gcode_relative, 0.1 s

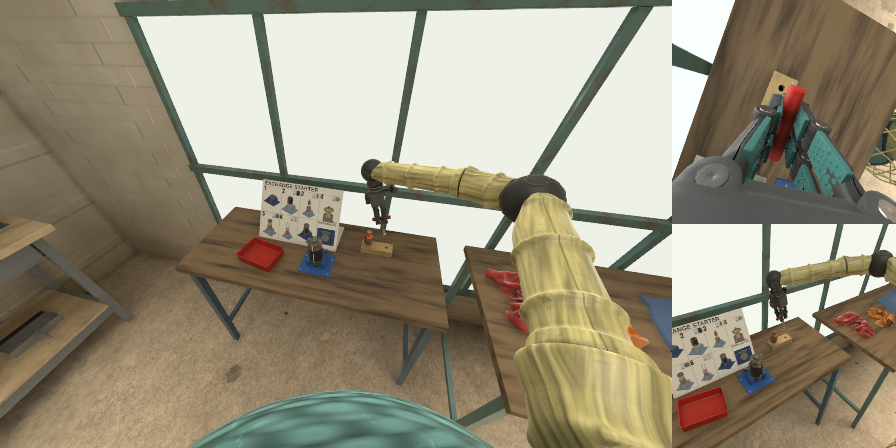R 878 -285 206, -9 -25 -96, -97 22 4, 14. Camera 135 -10 823, 76 -8 -64, -10 -99 0

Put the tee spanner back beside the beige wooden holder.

G91 G1 X0.2 Y-1.4 Z-15.7 A-0.3 B-0.3 C-1.9 S0.0
